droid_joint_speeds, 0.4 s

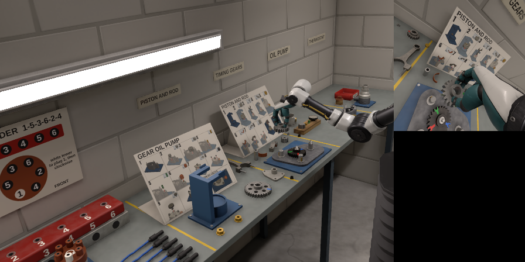R joints 39 27 78 10 -83 21, 581 -472 1003, 1 -1 -100, 87 -50 1, 29, tips 15 25 124, 25 69 126, 5 68 125, -11 43 56, -22 42 51. Torso joints 390. Base. Camera 215 1222 1695, 41 -83 -38, -91 -41 -9

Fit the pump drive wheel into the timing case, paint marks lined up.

[-0.02, -0.01, 0.06, -0.02, -0.03, 0.01, 0.85, 0.000, 0.000, 0.000, 0.000, 0.000, 0.000, 0.000, 0.000, 0.000, 0.000, 0.000, 0.000, 0.000, 0.000, 0.000, 0.000, 0.001, -0.001, -0.001]
